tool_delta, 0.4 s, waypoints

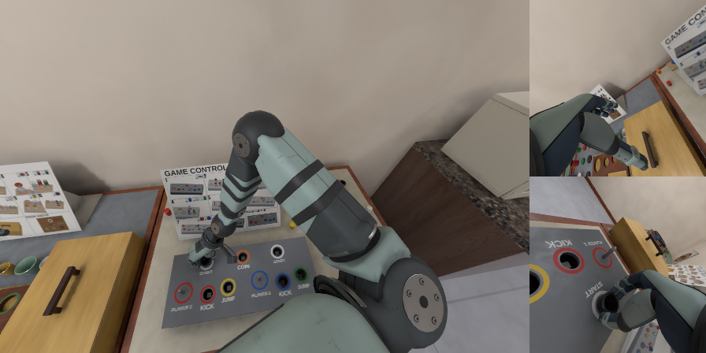R -199 636 175, 0 100 0, -94 0 -34, 33, tips 13 16 104, 20 62 105, 5 60 105, -8 36 46. L -476 323 93, -1 100 0, 50 1 -87, 81, tips 13 10 103, 18 -89 104, 3 -89 105, -11 -90 102. Base. Head -30 49. Camera 1519, 0 76 65, 100 0 0

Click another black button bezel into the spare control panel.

R500500497500500500507t500497500i500504500m500504500r500499504 L500500500500500500500 B500500500
